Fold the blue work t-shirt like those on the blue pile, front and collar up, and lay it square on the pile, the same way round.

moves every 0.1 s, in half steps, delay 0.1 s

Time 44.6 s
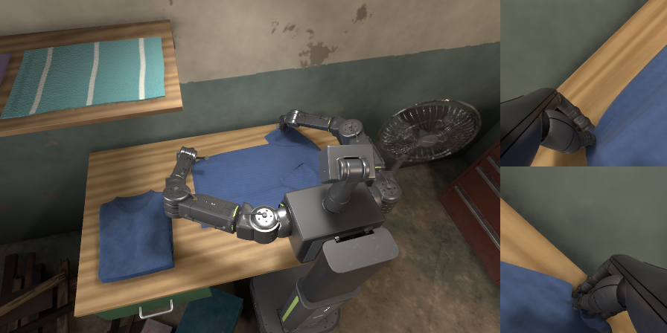C555 R548798518500600501477499597000t511536605i519543606m501543606r489538602l476540592e609728449 L436799463500600501522501403000t513467605i519456606m502460606r489462602l476460592e442729369

R510448475506500502500 L505472486506500502500
R512444471506500502500 L507470484506500502500
R512442467506500502500 L507470482506500500500
R512440461506502502500e538452498 L507472478508500500500
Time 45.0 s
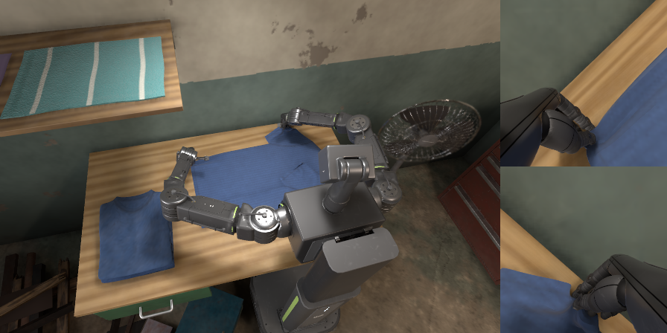C555 R549790514499600504477496597000t511536605i519543606m501543606r489538602l476540592e616721449 L436795461499600504522504403000t513466605i519456606m502460606r489462602l476460592e441728364

R513438459506502500500 L507474476508500500500
R513438453506500500500 L508476472510500503500
R515440449506500500500 L508478470510500503500
R517444449506500502500 L508480468510500503500
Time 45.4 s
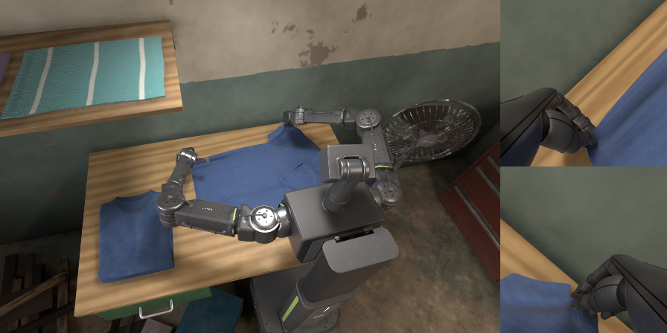C555 R551780508498600508478491597000t511536605i519543606m501543606r489538602l476540592e623713449 L437791457498600508522509403000t513466605i519456606m502460606r489462602l476460592e439727358

R517450447504500502500 L510482469510500503500
R515454449504500502500 L510486469508500500500
R515460451504500500500e529470490 L508488470508500500500
R513466457504500500500e519472491 L508490472506500500500
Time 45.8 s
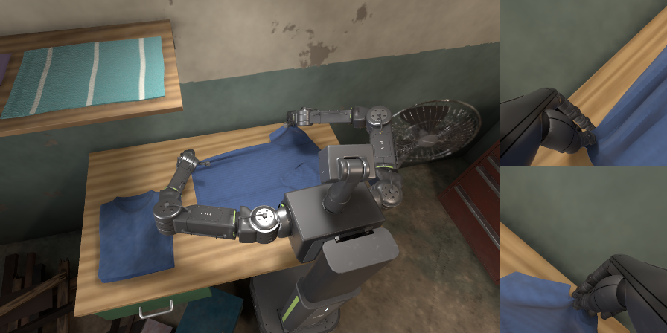C555 R553772499497599512478488597000t511536605i519543606m501543606r489538602l476540592e629708447 L438789452497599514522514404000t513466605i519456606m502460606r489462602l476460592e438726351

R512472463 L507492476506500500500
R510480473502500500500 L505494482
hold
R504494492
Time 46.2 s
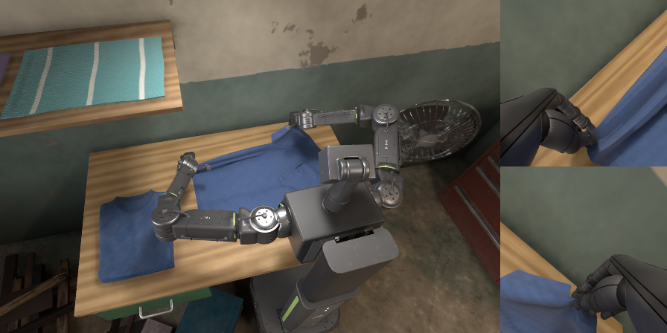C555 R554767494497599514478486597000t511536605i519543606m501543606r489538602l476540592e632705446 L439788449497599517522517404000t513466605i519456606m502460606r489462602l476460592e438726347

hold
hold
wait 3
R502500500
hold
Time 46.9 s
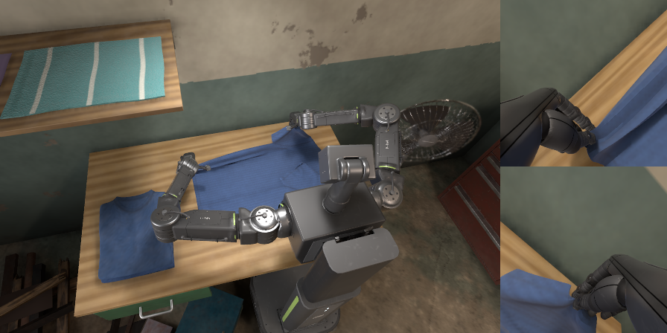C555 R555767493497599514478486597000t511536605i519543606m501543606r489538602l476540592e632705446 L439788449497599517522517404000t513466605i519456606m502460606r489462602l476460592e438726347

hold
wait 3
L502498500 B499500500
L502498504 B498500500
L500498508 B496500500
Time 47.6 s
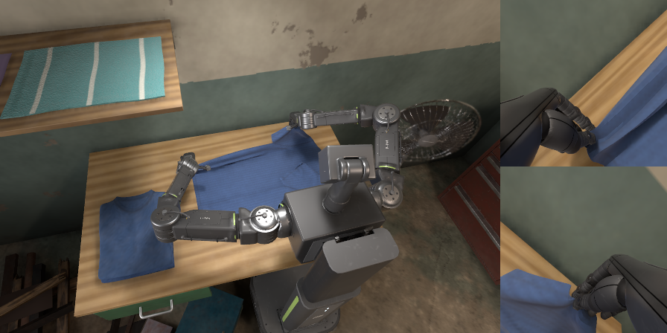C555 R554767493497599514478486597000t511536605i519543606m501543606r489538602l476540592e632705445 L439788449497599517522517404000t513466605i519456606m502460606r489462602l476460592e438726347

L499498512 B494500500
L497498514 B492500500
L497498518 B491500500
L497498524 B490501500
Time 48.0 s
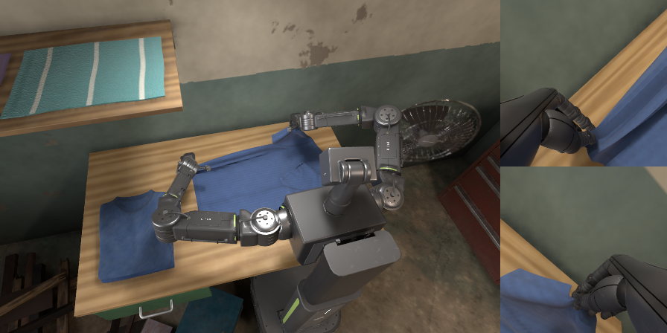C555 R555767491497599514478486597000t511536605i519543606m501543606r489538602l476540592e633705443 L439788448497599517522517404000t513466605i519456606m502460606r489462602l476460592e439726347

L496498528 B488501500
L494498530500500502500 B487500500
L494496532 B486500500
L494496536 B485501500
